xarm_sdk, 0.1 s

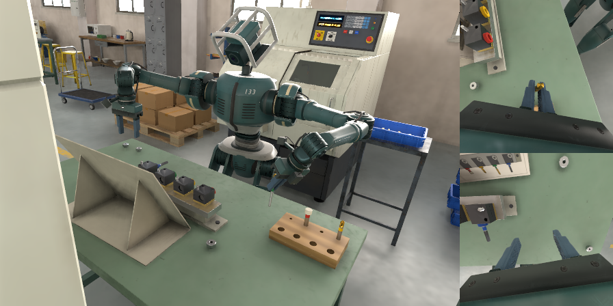R 439 -313 182, 0 -1 -100, 0 -100 1, 66. L 456 288 125, -10 -52 -85, -79 56 -24, 8. Base. Camera 1327 496 631, -84 -35 -41, -41 91 6
right.set_servo_cartesian([439.1, -313.2, 182.5, 179.5, 0.1, -0.1])
right.set_gripper_position(508)
left.set_servo_cartesian([456.2, 287.9, 124.6, -164.1, -27.8, -132.8])
left.set_gripper_position(64)
base.move(0.0, 0.0, 0.0)

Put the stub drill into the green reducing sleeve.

right.set_servo_cartesian([439.0, -313.1, 181.9, 179.5, 0.0, -0.2])
left.set_servo_cartesian([444.7, 227.3, 123.9, -155.9, -14.4, -143.1])
left.set_gripper_position(0)
base.move(0.2, 0.2, 0.0)
